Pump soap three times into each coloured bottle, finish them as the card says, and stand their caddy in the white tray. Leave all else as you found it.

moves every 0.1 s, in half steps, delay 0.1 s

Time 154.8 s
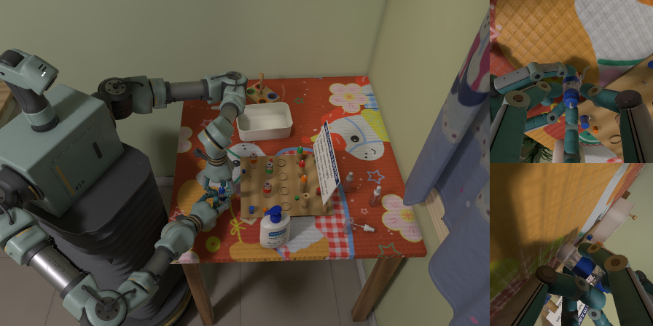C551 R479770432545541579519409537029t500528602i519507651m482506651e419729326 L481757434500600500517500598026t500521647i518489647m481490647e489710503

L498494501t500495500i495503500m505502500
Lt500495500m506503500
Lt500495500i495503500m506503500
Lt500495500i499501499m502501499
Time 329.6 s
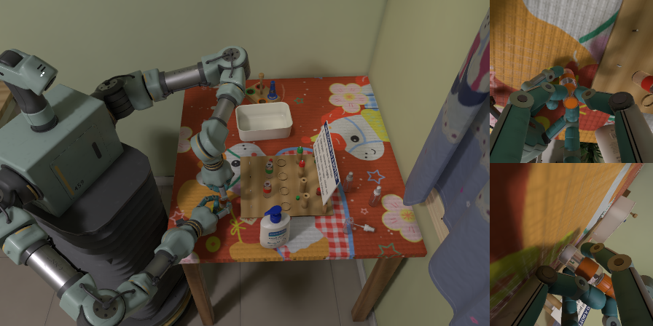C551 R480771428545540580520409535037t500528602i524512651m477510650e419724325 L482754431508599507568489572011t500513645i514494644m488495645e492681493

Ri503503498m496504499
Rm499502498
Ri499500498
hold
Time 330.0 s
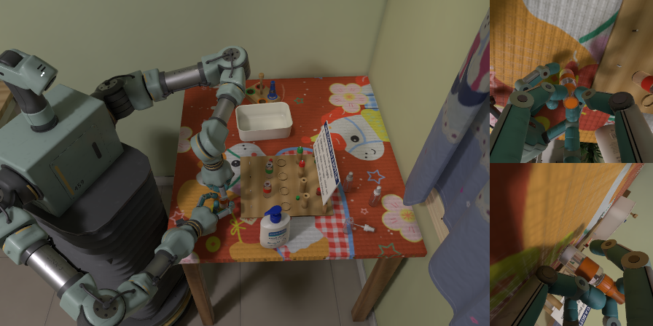C551 R480772429545540579520409535049t500528602i530517649m469517648e419724325 L482754431508599507568489572011t500513645i514494644m488495645e492681493

hold
Ri500500499
hold
hold
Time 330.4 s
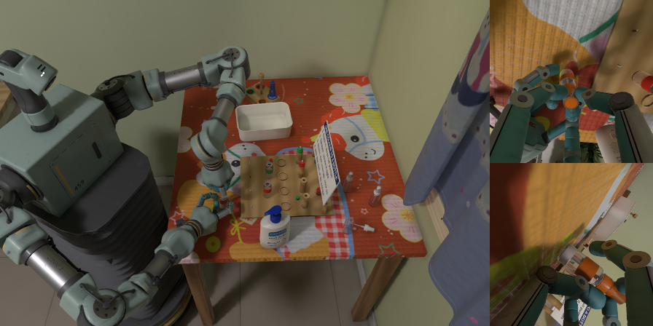C551 R480771429545540580520409535048t500528602i529517647m470516647e419724325 L482754431508599507568489572011t500513645i514494644m488495645e492681493

hold
hold
R500500500
hold
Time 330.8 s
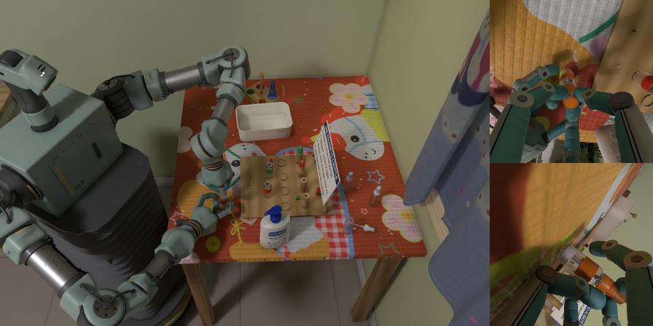C551 R480771429545540580520409535048t500528602i529517647m470516647e419724325 L482754431508599507568489572011t500513645i514494644m488495645e492681493

hold
hold
hold
hold
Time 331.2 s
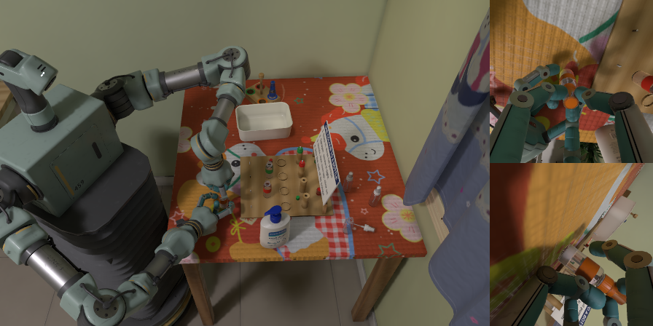C551 R480772429545540580520409535048t500528602i529517647m470516647e420724325 L482754431508599507568489572011t500513645i514494644m488495645e492681493

hold
hold
hold
L498496501
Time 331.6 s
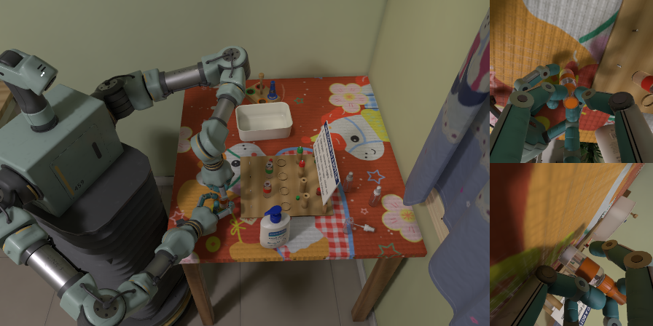C551 R480772429545540580520409535048t500528602i529517647m470516647e420724325 L482754431508599507568489572011t500513645i514494644m488495645e492681493

L499472502
L498446501
L499422502500498500500t500481490i477512485m524513484
L505410509499494498500t500486492i481510489m519510488
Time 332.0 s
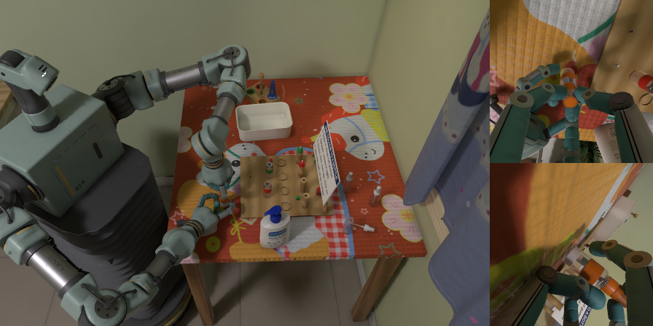C551 R480772429545541580520409535048t500528602i529517647m470516647e420724325 L482751431508599507568489572012t500513645i514493645m488494645e492679494

Rt500500501 L518408519499488498500e480448531
L544406541497478497500t500485492e471452555
L567404563495468497500e462458581
L582408586494458495500
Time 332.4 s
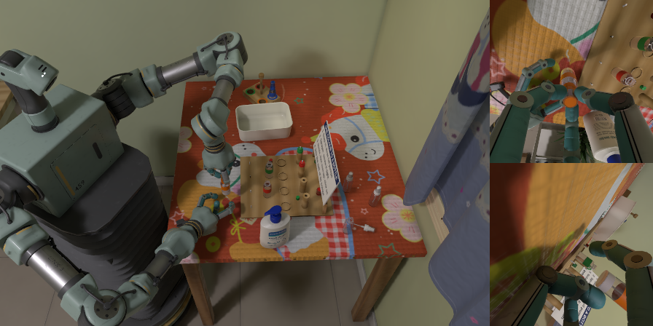C551 R480772428545540580520409535048t500528603i529517647m470516647e419724325 L485736434508599507564489576012t500513646i514493645m487494645e489670499

Rt500500499 L587416601494452494500
L585432614493450492500t500484492i479511488m521511487
L581446624493448490500t500482490i477513485m523513484
L574462634495448491500t500480488i474514482m526514481
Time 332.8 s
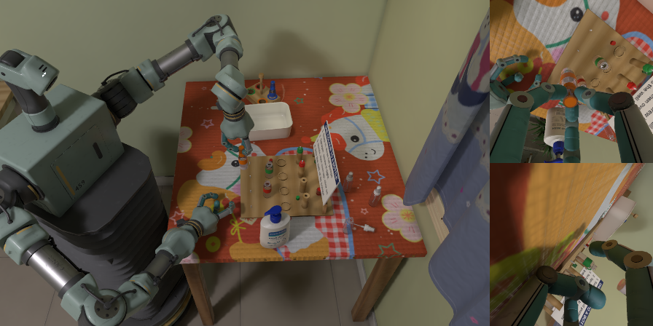C551 R480772429545541580520409535048t500529602i529517647m470516647e419724325 L500722450509599505542491591012t500513646i514493645m488494645e480667516

L568476642497448490500t500479487i473515480m527515480
L557486648499448490500i473514481
L548494653499448490500
L535502657500450492500
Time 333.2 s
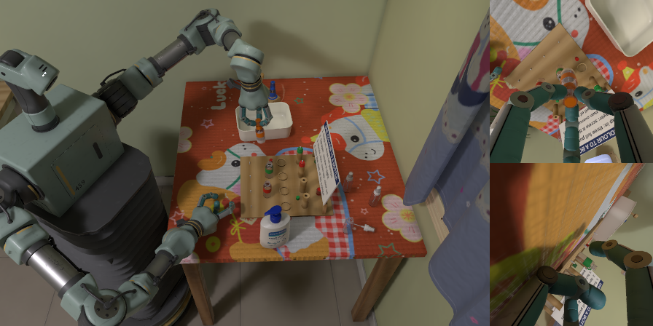C551 R480772429545541579520409535048t500528602i529517647m470516647e419724325 L512717474513599505512493599012t500513645i514493645m488494645e471671532

L525508658500450492500
L515518659502452491500
L506526657502452491500
L496538654502454493500
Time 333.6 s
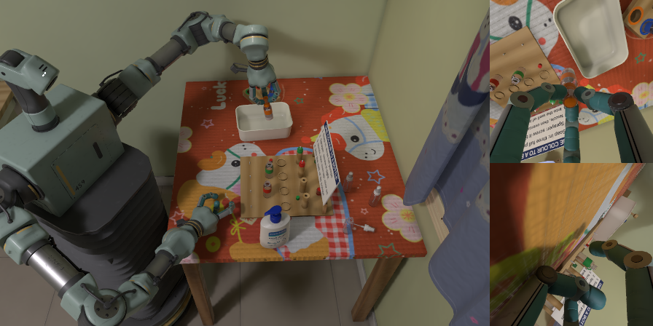C551 R480772429545541580520409535048t500529602i529517647m470516647e419724325 L518718501515598508482495598012t500512645i514493645m488494645e461681544

L488546652502456493500
L480556648503458495500
L473564644505458494500e432570539
L467570633505462494500e428550537
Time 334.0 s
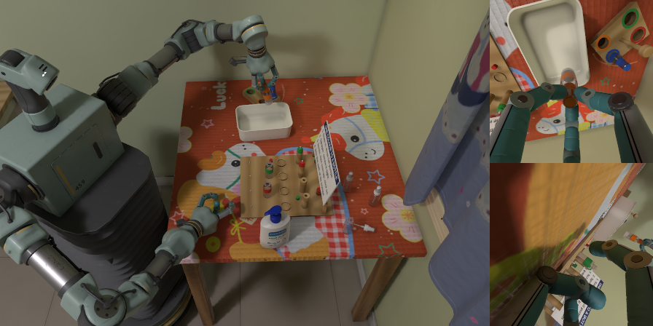C551 R480772429545541579520409535048t500528602i529517647m470516647e419724325 L517726527516598512457496590012t500512645i514493645m488494645e451696553

L466572617505466494500e428536532
R498496499 L474562585503476497500e444522523
L482552551501484498500e466514512
L490532524e481502508
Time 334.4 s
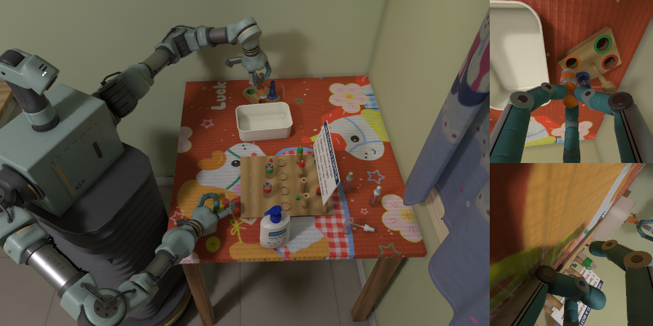C551 R480772429545541579520409535048t500528602i529517647m470516647e419724325 L512739548516597517440496580012t500512645i514493645m488494645e439703558

Le494502502
hold
hold
Lt500480488i473515480
